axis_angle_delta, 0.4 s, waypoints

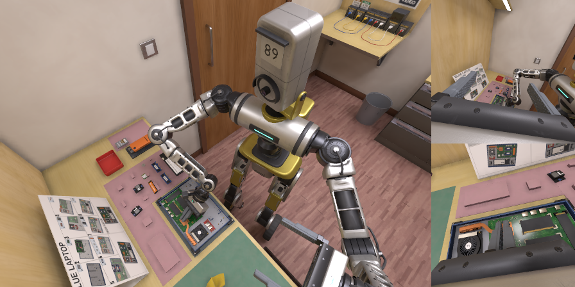R 443 -147 43, 73 -16 -67, -21 -98 0, 3. L 453 205 530, 5 -100 -7, -100 -4 -3, 110. Base. Camera 596 182 1020, -46 -38 -80, -61 79 -3

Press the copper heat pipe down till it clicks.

right position: -0.1 0.1 -1.0; rotation: 0.54 0.59 0.60 0.6; gripper: 0.7
base: 0.0 0.0 0.0
